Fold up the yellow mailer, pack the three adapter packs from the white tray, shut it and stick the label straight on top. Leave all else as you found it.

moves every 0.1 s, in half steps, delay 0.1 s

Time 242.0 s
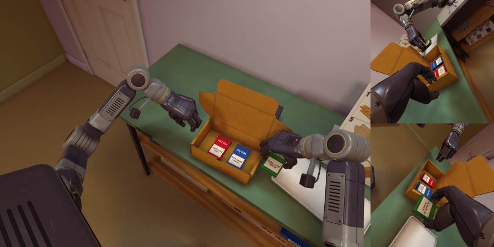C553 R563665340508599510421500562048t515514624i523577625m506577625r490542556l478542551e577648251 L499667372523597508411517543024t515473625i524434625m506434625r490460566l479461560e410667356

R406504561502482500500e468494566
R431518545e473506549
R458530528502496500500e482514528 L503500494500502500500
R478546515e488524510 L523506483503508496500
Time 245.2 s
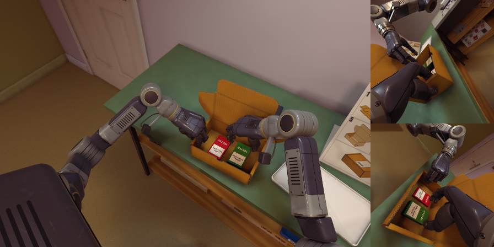C553 R543665354507599512419498559056t515511624i524581625m506582625r490540560l478540553e570647266 L507682367528596507417521552006t515464625i524443626m507442626r490460566l479461560e413676351

R491430493508568517500r500500502 Lt505462479i496518491m498519489r500500497l501500497
R491442493508560515500r500500502l500500503 Lt505462479i496519491m497520489r500500497
R495466495505536509500r500500502 Lr500500497l501499497
R498490498501512504500r500500502l500500502 Li499520491r500500497
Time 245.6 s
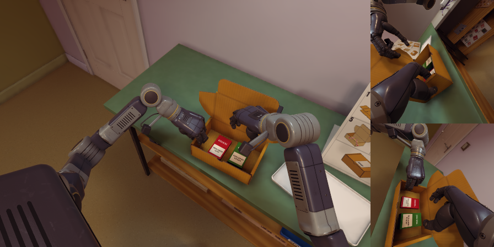C553 R541650353502599516455486588056t515511624i524582625m506582625r490540564l478539558e574643259 L507682367528596507417521552004t513461624i517443625m506443625r490460562l479461556e413676351

R498500498500502502500r500500502 Li502521491r500500497l500500498
Rr500500502 Ll500500498
Li496519491r500499497l500500498
hold
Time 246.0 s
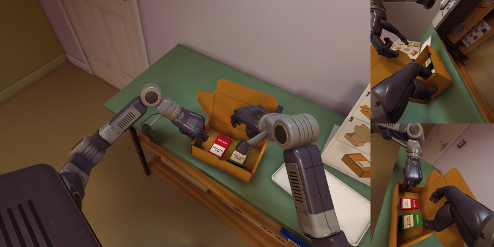C553 R541650353501599516456486589056t515511624i524582625m506582625r490540566l478539559e574643259 L507682367528596507417521552003t515462624i526444625m506443625r490460558l479460553e413676351

hold
Lr499499499l500499499
L501498496
hold
